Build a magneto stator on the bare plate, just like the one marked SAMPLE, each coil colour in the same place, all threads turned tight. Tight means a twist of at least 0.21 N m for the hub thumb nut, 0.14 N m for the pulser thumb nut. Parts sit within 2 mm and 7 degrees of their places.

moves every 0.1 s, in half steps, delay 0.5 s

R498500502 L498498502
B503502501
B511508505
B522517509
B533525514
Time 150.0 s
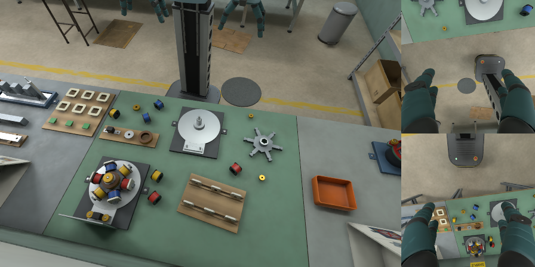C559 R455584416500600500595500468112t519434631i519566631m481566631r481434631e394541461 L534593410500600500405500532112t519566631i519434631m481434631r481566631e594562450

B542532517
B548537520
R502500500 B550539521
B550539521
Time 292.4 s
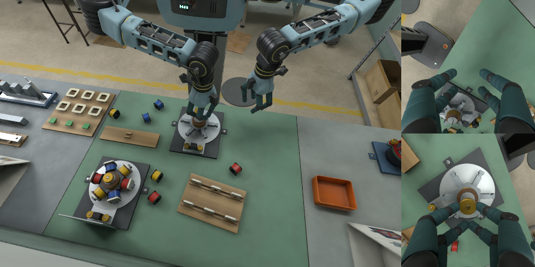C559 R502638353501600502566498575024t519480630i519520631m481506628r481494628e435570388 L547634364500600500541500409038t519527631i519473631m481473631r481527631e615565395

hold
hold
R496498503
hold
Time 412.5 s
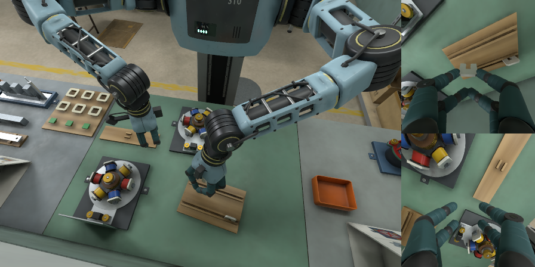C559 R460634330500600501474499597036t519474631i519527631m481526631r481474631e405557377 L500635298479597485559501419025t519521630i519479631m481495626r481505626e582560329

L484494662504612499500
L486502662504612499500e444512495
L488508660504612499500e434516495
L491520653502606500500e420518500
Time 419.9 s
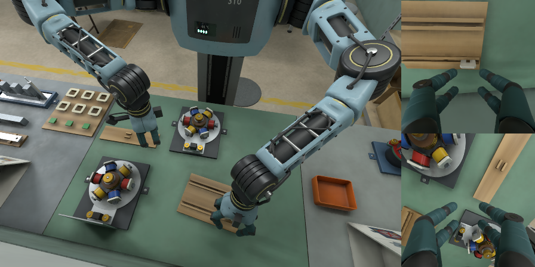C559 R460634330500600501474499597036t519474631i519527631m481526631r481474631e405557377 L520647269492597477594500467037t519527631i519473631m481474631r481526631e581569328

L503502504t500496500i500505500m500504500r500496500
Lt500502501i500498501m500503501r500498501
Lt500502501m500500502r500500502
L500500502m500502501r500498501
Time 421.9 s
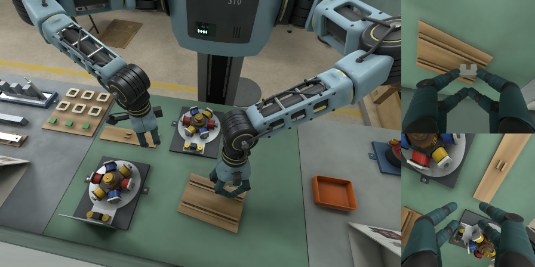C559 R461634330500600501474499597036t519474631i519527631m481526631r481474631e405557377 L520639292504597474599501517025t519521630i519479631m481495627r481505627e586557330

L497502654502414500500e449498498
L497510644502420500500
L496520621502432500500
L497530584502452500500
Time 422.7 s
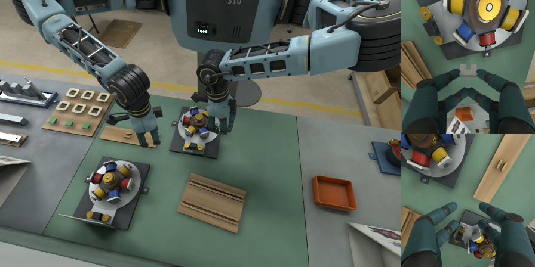C559 R460634330500600501474499597036t519474631i519527631m481526631r481474631e405557377 L519636344523597489535503594025t519521630i519479631m481495627r481505627e572552330

hold
hold
L500504500500500502500
L500510498
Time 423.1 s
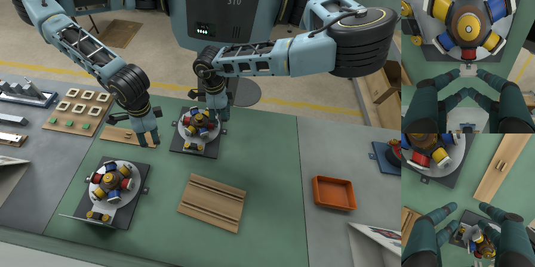C559 R460634330500600501474499597036t519474631i519527631m481526631r481474631e405557377 L519640353525597493519502598025t519521630i519479631m481495627r481505627e569555330

L496514499
L494514501
L495512503
L496512503
L500516502
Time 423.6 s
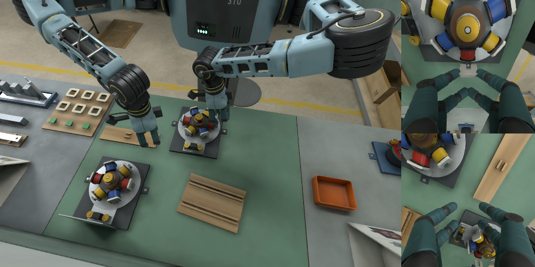C559 R460634330500600501474499597036t519474631i519527631m481526631r481474631e405557377 L519641353525597493518502598025t519521630i519479631m481495627r481505627e568555330

L502522502
L502524502
L502522502
L500516502
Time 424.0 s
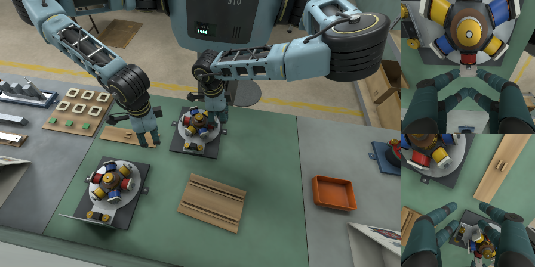C559 R460634330500600501474499597036t519474631i519527631m481526631r481474631e405557377 L518643353524597494518502598025t519521630i519479631m481495627r481505627e567556329

hold
L500504502
hold
hold
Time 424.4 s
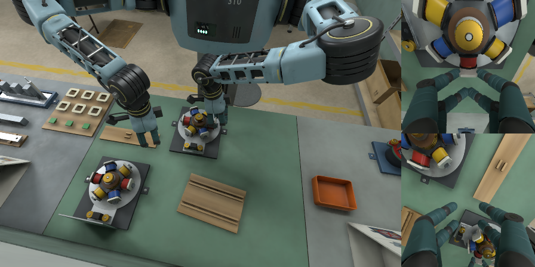C559 R460634330500600501474499597036t519474631i519527631m481526631r481474631e405557377 L518647353524597494518502598025t519521630i519479631m481495627r481505627e566559329

Lt500489497i500519493m500511494r500489494
Lt500501500i500501500m500499500r500499500
Lt500502500i500498500m500498500r500502500
Lt500504500i500496500m500497500r500504500
Lt500505500i500495499m500488501r500513501
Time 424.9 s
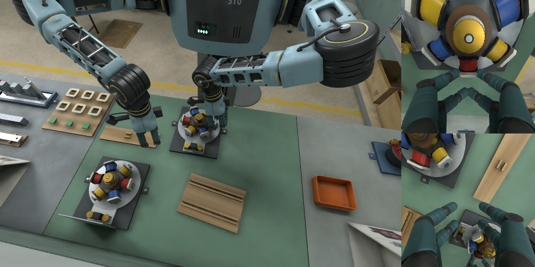C559 R461634330500600501474499597036t519474631i519527631m481526631r481474631e405557377 L518648353524597494518502598026t519521630i519479631m481495627r481505627e566559329

Lt500506501i500494500m500485503r500515503
Lt500502501i500498500m500486503r500514503
Lt500499500m500491502r500510502
Rt500488500i500512500m500512500r500488500 L500486502498500502500t500498500m500494501
Rt500478500i500522500m500522500r500478500 L498462502499500504500
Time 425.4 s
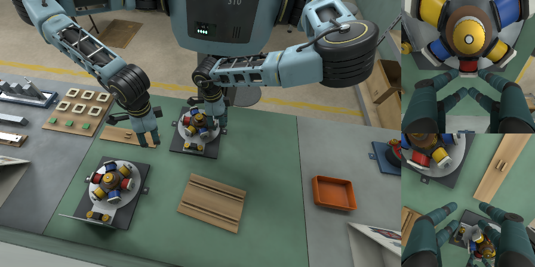C559 R460634330500600501474499597036t519474631i519527631m481526631r481474631e405557377 L518649353524597494518502598034t519526630i519475631m481490628r481510628e566559329

L493428504502500508500t500512500i500488500m500485500r500514500
L484396503505500513500t500514500i500487500m500485500r500515500e540448508
L477374507506500519500r500513500
Ri500502500 L471364506507498523500m500494500
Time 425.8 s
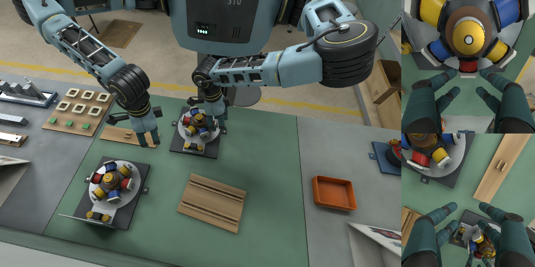C559 R460634330500600501474499597041t519471631i519528631m481528631r481472631e405557377 L518648353524597493518502598038t519527631i519473631m481476631r481525630e566559329

L471370508507498525500
L473384506507500523500
L478408504506500519500
L484436503505500513500
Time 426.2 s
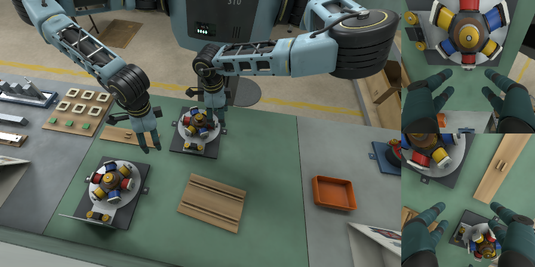C559 R460634330500600501474499597078t519452631i519547631m481547631r481453631e405557377 L516636353519598495518502598058t519538631i519463631m481464631r481536631e570555329

L489462504504500509500t500502500i500497500m500497500r500503500
hold
Lt500502500
hold
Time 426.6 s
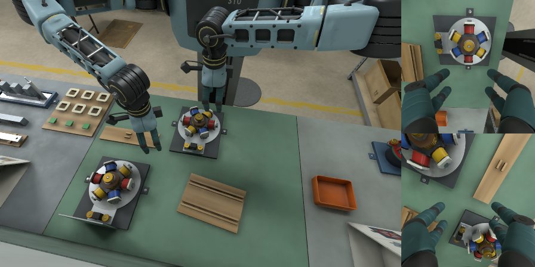C559 R460634330500600501474499597080t519452631i519548631m481548631r481452631e405557377 L510614354504600498518501598064t519541631i519460631m481460631r481540631e579546332

hold
hold
hold
hold
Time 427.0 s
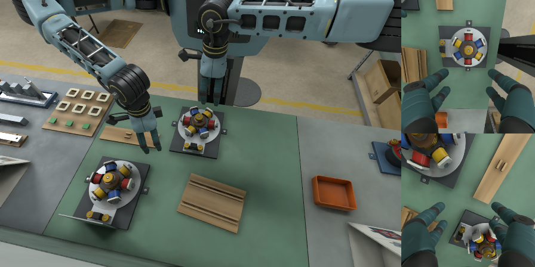C559 R460634330500600501474499597080t519452631i519548631m481548631r481452631e405557377 L509609354500600500518500598068t519542631i519458631m481458631r481543631e581545333

hold
hold
hold
hold
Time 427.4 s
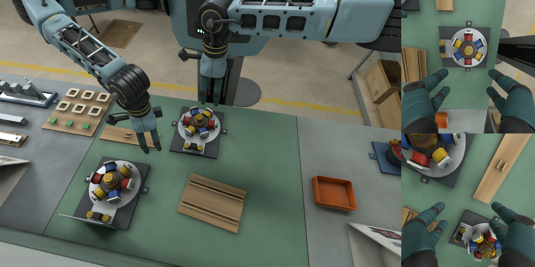C559 R460634330500600501474499597080t519452631i519548631m481548631r481452631e405557377 L508609354500600500518500598069t519543631i519458631m481458631r481543631e581545333

hold
hold
hold
hold
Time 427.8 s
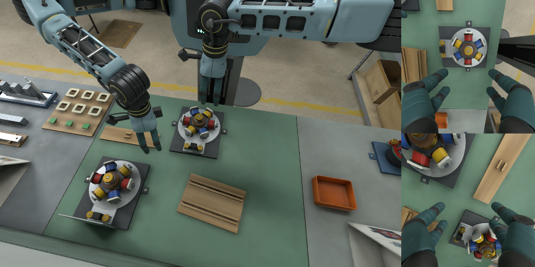C559 R460634330500600501474499597080t519452631i519548631m481548631r481452631e405557377 L508609354500600500518500598069t519543631i519458631m481458631r481543631e581545333

done
